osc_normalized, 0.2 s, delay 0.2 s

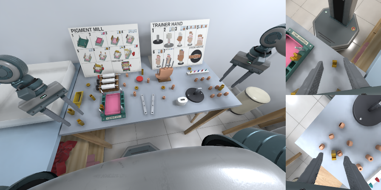R 413 -588 76, 0 0 -100, 83 55 0, 56. L 349 268 76, -25 -25 -94, -69 72 -1, 56. Camera 123 -14 500, 57 -11 -82, -19 -98 0

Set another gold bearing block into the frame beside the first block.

[0.004, 0.000, -0.002, 0.000, 0.000, 0.000, 0.12, 0.000, 0.001, 0.000, 0.000, 0.000, 0.000, 0.13]
